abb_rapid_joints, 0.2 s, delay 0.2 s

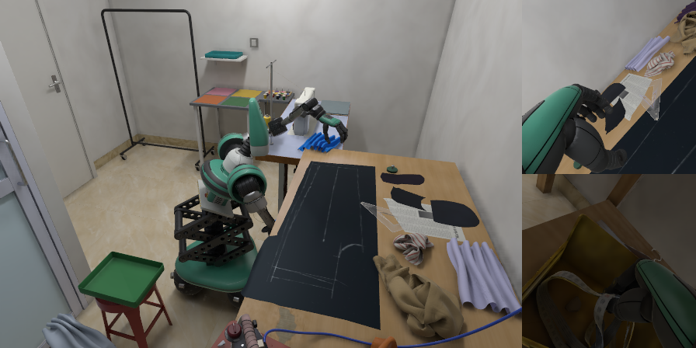R joints 51 20 -1 53 14 -39 8, 683 -410 340, 1 0 -100, 96 -29 1, 0, tips 13 48 124, 21 52 126, 3 46 125, -12 47 121, -28 49 109. L joints 142 -3 -56 62 78 -74 19, 595 -198 1068, 21 -27 -94, -59 73 -34, 57, tips 15 -10 124, 21 -82 126, 4 -83 125, -13 -83 121, -28 -85 109. Torso joints 17. Base. Camera -83 -1517 1731, 19 84 -51, 97 -23 -1
T_ROB_R: MoveAbsJ [50.6,19.9,-0.6,52.8,14.3,-38.7,8.1], vmax, fine, tool0;
T_ROB_R: g_MoveTo 0.0;
T_ROB_R: Set_thumb [13.4,47.9,123.8];
T_ROB_R: Set_index [21.5,51.7,126.0];
T_ROB_R: Set_middle [2.6,46.0,125.0];
T_ROB_R: Set_ring [-12.2,47.0,121.3];
T_ROB_R: Set_little [-27.6,48.7,109.4];
T_ROB_L: MoveAbsJ [141.5,-3.2,-56.3,62.2,77.6,-74.1,19.2], vmax, fine, tool0;
T_ROB_L: g_MoveTo 57.3;
T_ROB_L: Set_thumb [14.9,-10.4,124.3];
T_ROB_L: Set_index [20.9,-82.5,125.7];
T_ROB_L: Set_middle [3.9,-83.0,125.5];
T_ROB_L: Set_ring [-12.6,-83.4,121.5];
T_ROB_L: Set_little [-27.7,-85.1,109.3];
Set_torso [17.0];
Set_base [0.0,0.0,0.0];

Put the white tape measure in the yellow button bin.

T_ROB_R: g_MoveTo 45.7;
T_ROB_R: Set_thumb [15.2,14.5,124.6];
T_ROB_R: Set_index [22.0,80.5,125.5];
T_ROB_R: Set_middle [2.7,77.7,125.8];
T_ROB_R: Set_ring [-13.4,81.7,122.9];
T_ROB_R: Set_little [-29.0,80.7,109.8];
T_ROB_L: g_MoveTo 56.8;
T_ROB_L: Set_thumb [14.9,-10.5,124.3];
T_ROB_L: Set_index [21.5,-83.0,125.3];
T_ROB_L: Set_middle [4.0,-83.2,125.5];
T_ROB_L: Set_ring [-12.5,-83.2,121.3];
T_ROB_L: Set_little [-27.6,-85.1,109.3];
